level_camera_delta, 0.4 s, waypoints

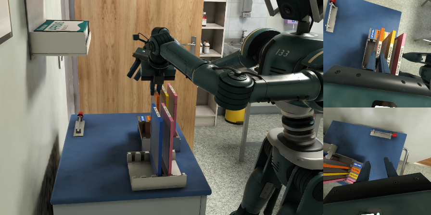R -102 377 1384, -50 76 -41, -62 1 78, 40. L -9 368 1159, -7 88 47, 99 0 15, 10. Base. Camera 1510, 1 35 94, 100 -3 0

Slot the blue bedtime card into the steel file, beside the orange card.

R500500500 L500496500500500500509 B500500500
